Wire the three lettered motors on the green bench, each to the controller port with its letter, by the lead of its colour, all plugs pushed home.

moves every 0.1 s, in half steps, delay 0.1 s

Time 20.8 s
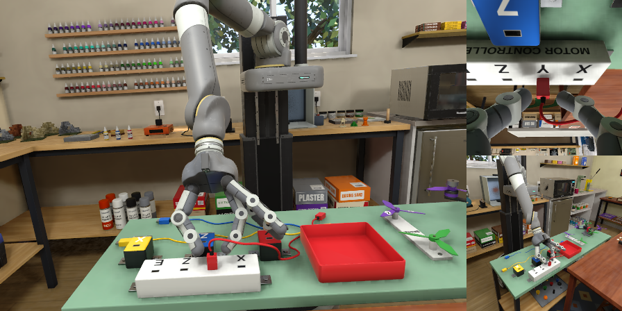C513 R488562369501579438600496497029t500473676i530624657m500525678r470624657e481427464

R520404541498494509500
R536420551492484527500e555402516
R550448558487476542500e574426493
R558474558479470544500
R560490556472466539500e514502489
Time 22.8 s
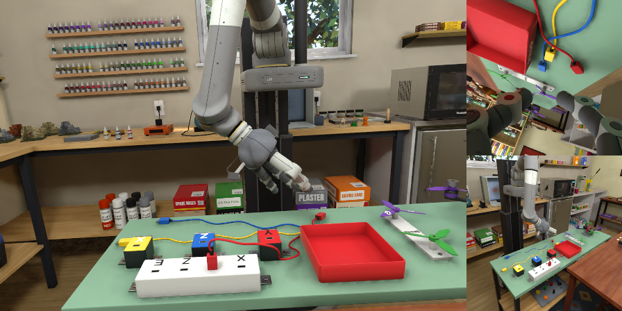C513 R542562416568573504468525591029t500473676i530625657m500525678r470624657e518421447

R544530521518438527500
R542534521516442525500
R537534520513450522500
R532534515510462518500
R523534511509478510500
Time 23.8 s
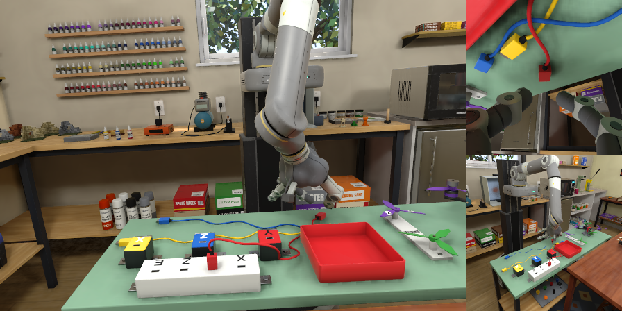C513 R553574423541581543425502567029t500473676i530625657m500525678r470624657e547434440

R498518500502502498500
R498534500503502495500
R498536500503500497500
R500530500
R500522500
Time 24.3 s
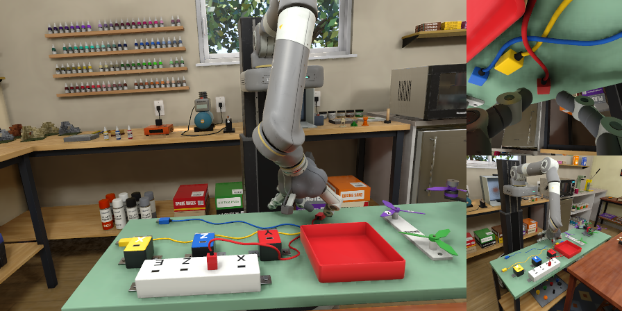C513 R553582423542579544426502567029t500473676i530625657m500525678r470624657e545442438

R500516500
hold
R500502500i500502498
hold
R500502500500500498500
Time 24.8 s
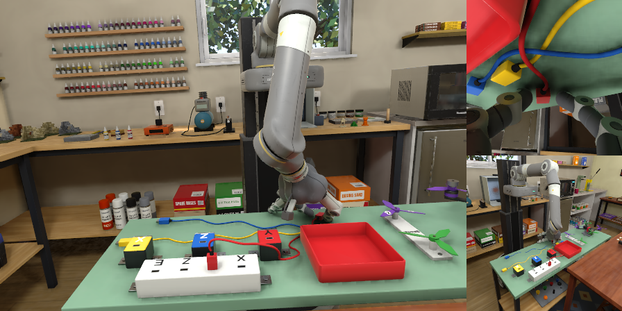C513 R553583423542579544426502567028t500473676i530625657m500525678r470624657e545444438

hold
Rt500504500i500499500m500496500
Rt500505500m500495500
Rt500505500
Rt500505500i500501499m500495500
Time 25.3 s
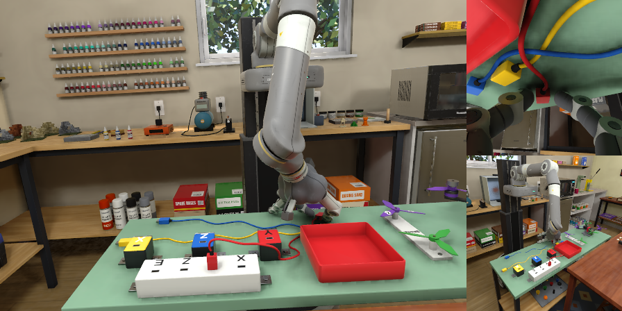C513 R552583423542579545426502567020t500477676i530623658m500521678r470624657e545444438

Rt500501500m500499500
Rt500504499i500501500m500495499r500499501
Rt500507498i500497503m500491497r500493506
Rt500509497i500491507m500488496
Ri500493506r500492506
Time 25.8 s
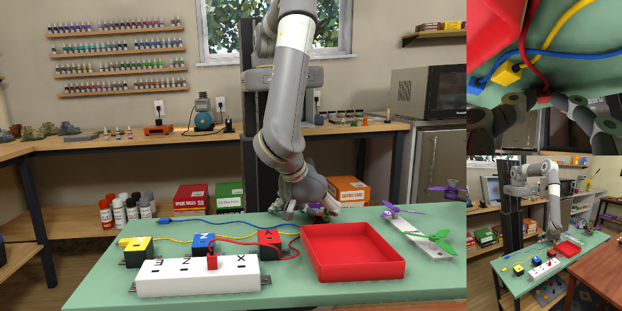C513 R553583422543579544426502567014t500480676i530624657m500517677r470620661e545444438

Ri500492507r500492506
Rm500490496r500492506
Rr500492505
Ri500490508r500492505
R502500500499502496500i500490508r500492505
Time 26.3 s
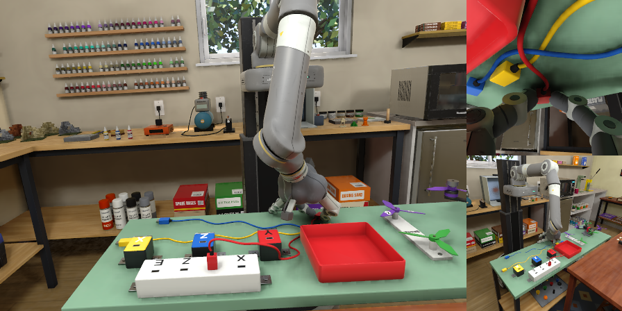C513 R552583423542579545426501567013t500480675i530622660m500517677r470607670e545444438

R500496502500516492500t500506498m500492497r500492505
R500492502503534487500r500492505
R497492507506550482500t500505499m500493498r500494503
R495496507506558480500i500492506r500497501
R494500508506562480500i500492506
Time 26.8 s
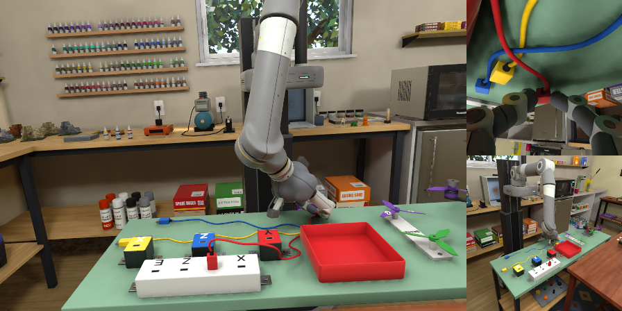C513 R552581423562572530452504588014t500480676i530614666m500517678r470598675e532442439

R494500508508562480500i500494504r500499500
R495502507506554482500
R495504507505544485500t500504498i500499500
R497508507504532489500t500503499i500499500m500494498r500502499
R497512505503520493500m500495498r500504498
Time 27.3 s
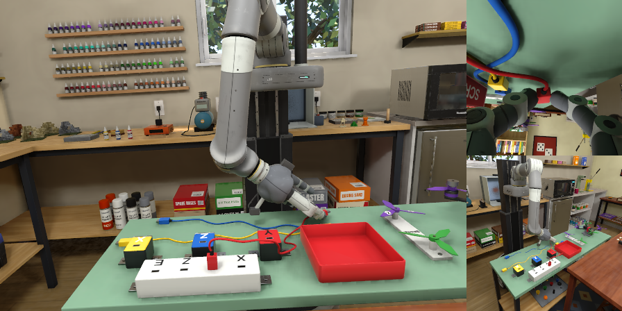C513 R551582424579561501497503600014t500480676i530607670m500517678r470597675e512444442

R498514500t500502499i500499501m500497499r500507496
R500514500i500500499r500508495
R500512500i500501499r500508496
R498514502i500502498r500506497
hold
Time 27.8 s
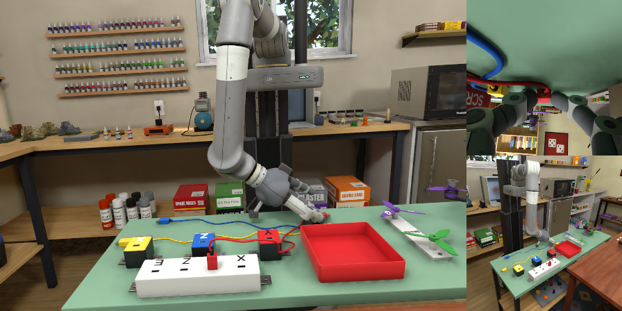C513 R551584424581559498500504600014t500480675i530608669m500517677r470608669e510447442

Rt500504500m500496499
Rt500504499i500499501m500495498r500498501
Ri500496502m500494498r500496502
R498510500t500507498m500490497
R498488500t500515494i500498501m500479491r500499501
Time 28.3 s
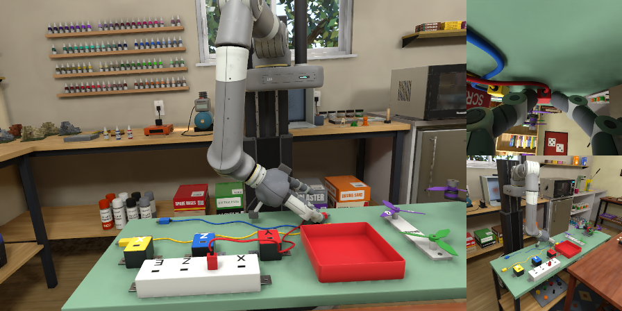C513 R551584424581559498500504600013t500480675i530605671m500517677r470605671e510447443

R494458499505504503500t500523490i500498501m500466483r500498501
R488424494509514502500i500495503r500494503
R480410492517528504500t500517493i500492504m500475488r500492504
R477428491528540504500t500516493i500493504m500476489r500492504
R479452490537550502500t500518492i500493503m500473487r500494503
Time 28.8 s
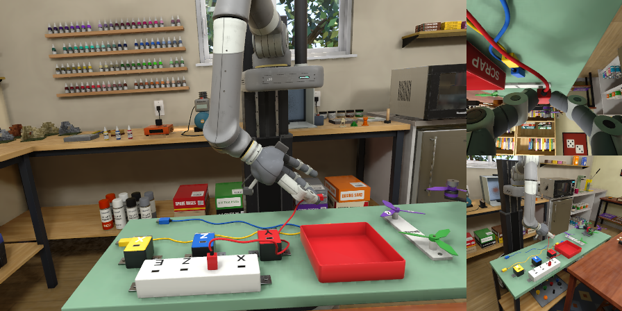C513 R547565422577563488526487596012t500481675i530598674m500516677r470598675e510427447

R481468490543554498500t500521491m500469484
R483474489542554496500t500523489m500466481
R484478491542552496500t500524488m500464480
R484482491544552494500
R484484491545552490500
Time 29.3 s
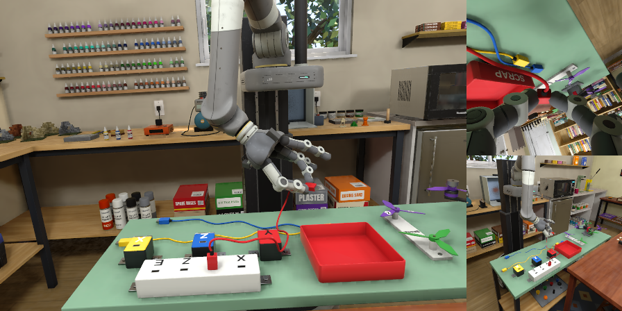C513 R542559419570568477566451557011t500482675i530594676m500516677r470595676e510417452

R484486491544550488500
R484490491542550486500
R484490491542552484500
R482490492541554480500
R484492493538554479500
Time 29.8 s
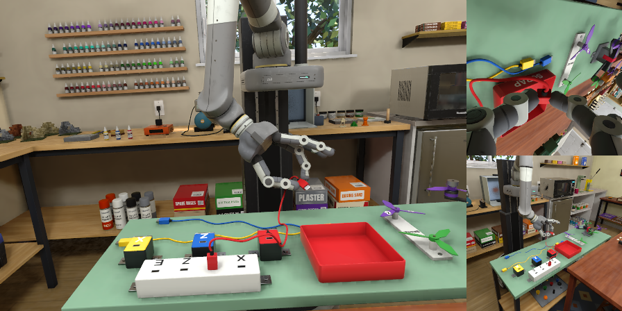C513 R537556417567567470570428495011t500482675i530594676m500516677r470595676e506413455

R484494493536554477500
R484494491534554478500
R484494493532554476500
R484496493531556474500
R484498493529556473500
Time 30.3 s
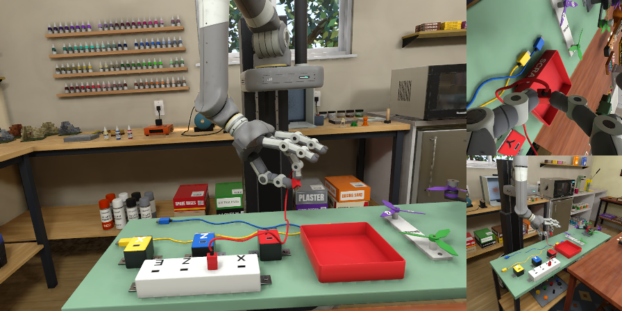C513 R532554414563564456534426442011t500482675i530594676m500516677r470595676e498413459

R484498493524556472500
R484498493523558474500
R485498495523560474500
R487498495520560473500
R486500493518560473500
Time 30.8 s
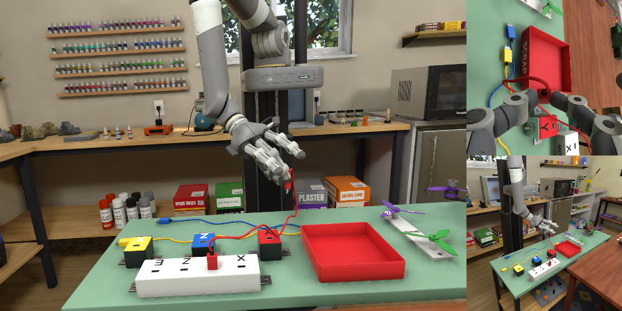C513 R528554412550561439482438423011t500482675i530594676m500516677r470595676e489413465

R486502493517562476500
R486502493517562476500e485506507
R486502493515560474500e491506504
R486504491515562474500
R485506489514562472500
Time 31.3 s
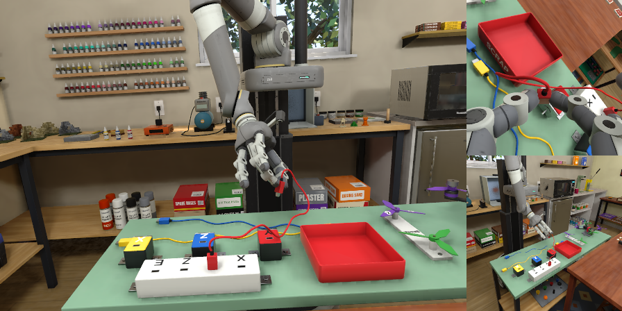C513 R524555410525563426427462444011t500482675i530594676m500516677r470595676e484415468

R485506489512560473500
R486508491512560473500
R486510491510558473500
R488512491509550475500
R488514491506538480500
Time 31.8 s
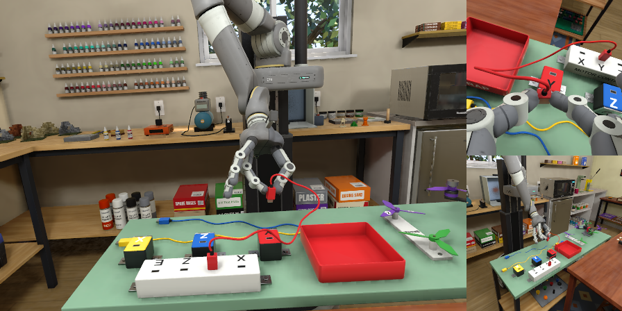C513 R519558407500568427401492493011t500482675i530594676m500516677r470595676e481420468

R488518492503526487500
R493520495503516493500
R495514497502508498500t500521490i500500501m500466482r500499500
Rt500516494i500497502m500474488r500496501
R500500502t500511496i500496502m500482492r500495502
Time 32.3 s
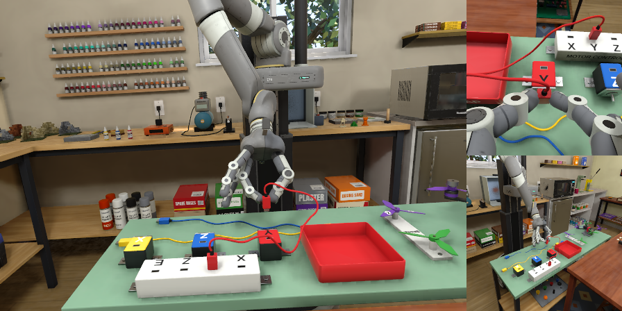C513 R517561406495569428400497504011t500482675i530594676m500516677r470594676e480424467

Rt500510497i500497501m500483493r500498501
Ri500501500r500501500
Rt500511496i500502499
hold
R500500498
R500500482i500501499r500502499
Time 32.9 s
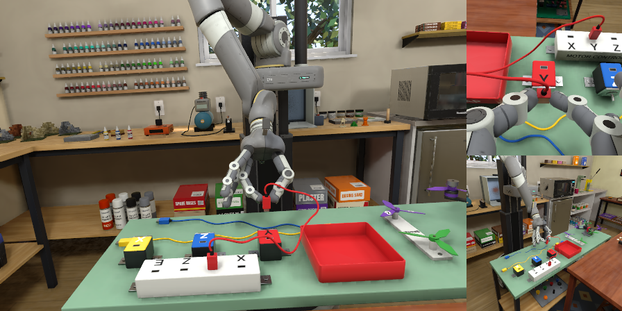C513 R517561406495569428400497504012t500480676i530593677m500516677r470593677e480424466

R498500464
R497500451
R498502447498502498500
R499502451496502499500
R498504457496502499500
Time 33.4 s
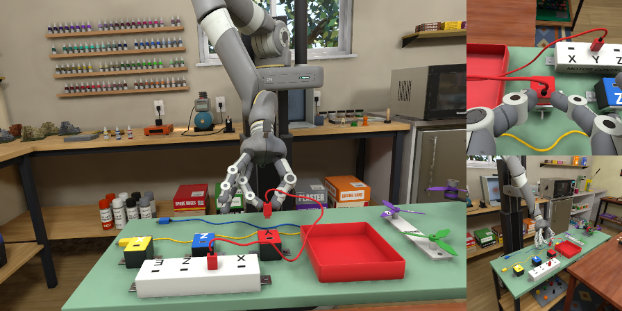C513 R516562393495568427400498505012t500480676i530594676m500516677r470594676e483425463

R497510468496502499500
R497514478
R500516490498500500500
R499514496
R500514500
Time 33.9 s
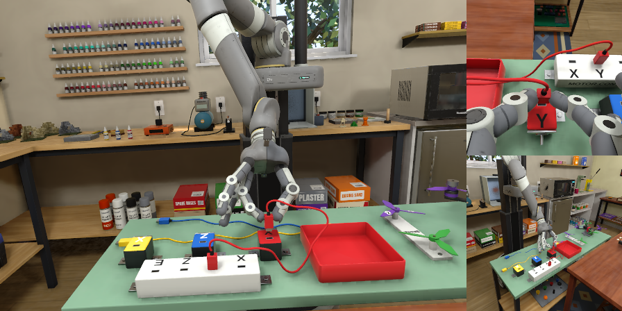C513 R516565388494567426400498506012t500480676i530594676m500516677r470594676e483430461

R500512500
R500510500
R500510500
R500508502
R500506502
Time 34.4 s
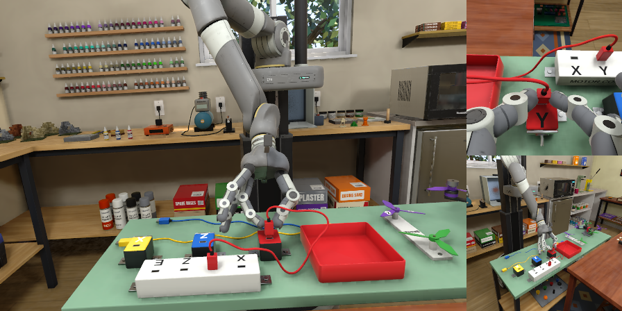C513 R516568388494567426400498506012t500480676i530594676m500516677r470594676e483433460

R500504500
Rt500514494i500501500m500480491
Rt500517493m500476489
Rt500519492m500472487
R500502500t500522490m500467483
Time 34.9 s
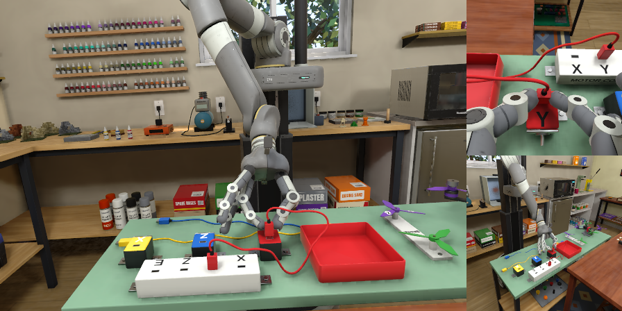C513 R516569388494566425400498506012t500481675i530595676m500516677r470594676e483433460

R500504500t500524488m500464480
hold
R500504500
R500506500
R500510498
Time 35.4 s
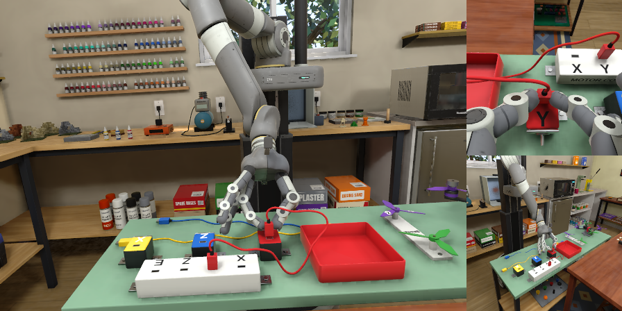C513 R516569388494566425400498506011t500482675i530595676m500516677r470594676e483434460

R500512498
R500514498
R500514498
R500516498
R500518498
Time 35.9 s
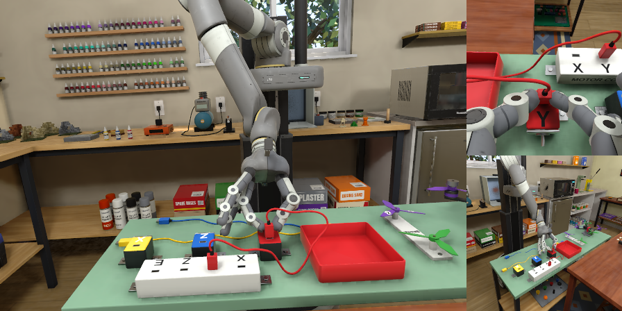C513 R516570388494566425400498506011t500482674i530595676m500516677r470594676e482435460

R500518498
hold
hold
R498504500
R498498500t500522490m500464481
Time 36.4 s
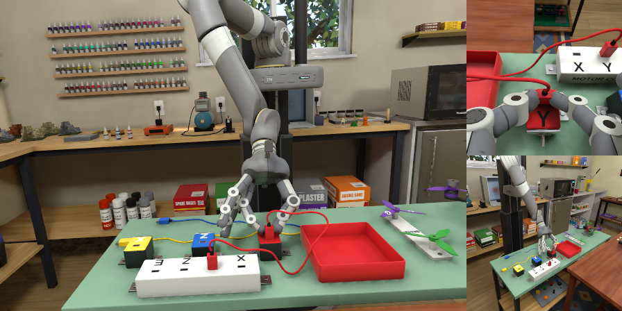C513 R516571388494566425400498506011t500482675i530595676m500516677r470594676e482436460

R498496500
R500494500
R500494500t500520492i500499501m500468484
Rt500522490m500465481
Ri500499500
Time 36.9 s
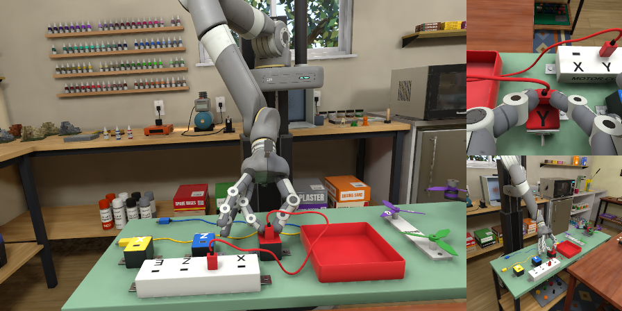C513 R516570388494567426400498506011t500481675i530595676m500516677r470594676e483435460

hold
Rt500517493m500473487
Rt500506498i500501500m500490497
Rt500499500m500501500
R500498500t500498500m500502500
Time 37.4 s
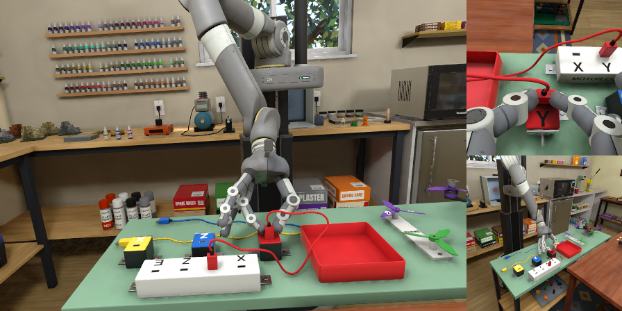C513 R516570388494567426400498506013t500481675i530594676m500517678r470594676e483435460

R500500500t500497499m500503499
Rt500496499m500504499
Rt500494500i500514492m500506500r500514493
R498500502i500517491r500517491
R501496504t500497501i500521487r500521488
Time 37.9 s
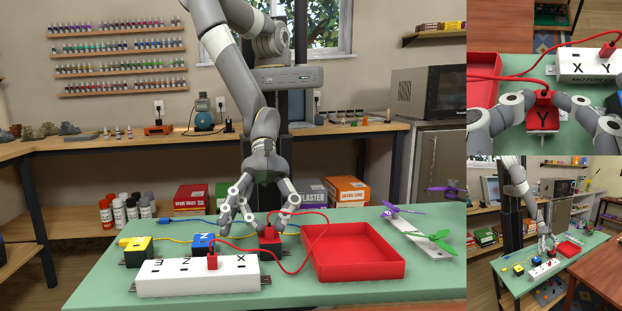C513 R516570388494566425400498506025t500474675i530604672m500523677r470604672e483435460

R502474508i500516489m500502501r500518488
R504446516i500513490r500515489
R510418526i500509493
R520402534501502494500i500506495r500504496
R535416535502514475500r500502498
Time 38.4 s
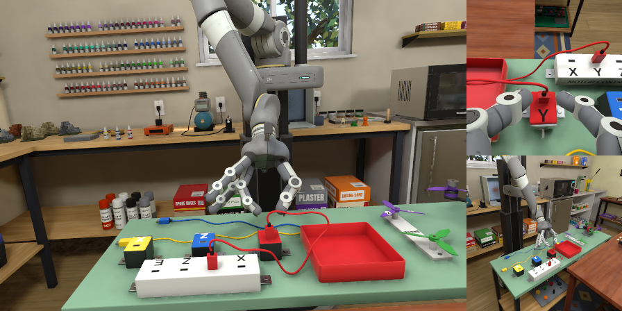C513 R518556392495566425400499506029t500473676i530623659m500525678r470623659e484418466

R544444533506528455500r500502498
R549470526508536447500r500504496
R548486520510538444500
R547498516512538444500
R546504514512538446500r500503497
